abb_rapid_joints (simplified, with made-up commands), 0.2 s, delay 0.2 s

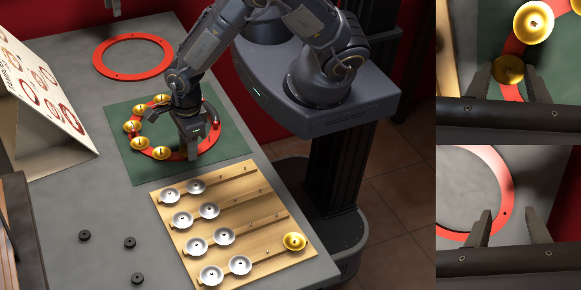R joints 20 27 -7 99 -21 47 -24, 431 -402 911, 0 0 -100, 21 -98 0, 44. L joints -5 43 3 117 -46 31 52, 396 144 829, 0 -1 -100, 5 -100 1, 43. Torso joints 528. Camera 681 1041 1766, -27 -66 -70, -93 37 0
T_ROB_R: MoveAbsJ [19.6,26.5,-6.6,99.1,-20.8,47.3,-24.3], v10, fine, tool0;
T_ROB_R: g_MoveTo 44.2;
T_ROB_L: MoveAbsJ [-4.8,42.5,3.1,117.3,-45.7,31.0,51.9], v10, fine, tool0;
T_ROB_L: g_MoveTo 43.4;
Set_torso [528.0];

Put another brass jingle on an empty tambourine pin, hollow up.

T_ROB_L: MoveAbsJ [-5.0,43.1,2.7,117.2,-46.2,30.4,52.3], v20, fine, tool0;
T_ROB_L: g_MoveTo 56.4;
